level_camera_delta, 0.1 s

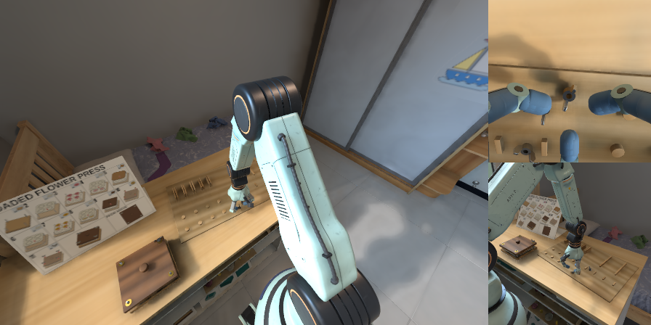R -24 710 438, 0 100 -1, -100 0 -6, 37, tips 0 -26 132, 23 14 132, -23 13 132. Base. Camera 751, 0 70 72, 100 0 0

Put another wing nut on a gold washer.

R500500501500499499501t500500500i500500500m501500500 B500500500
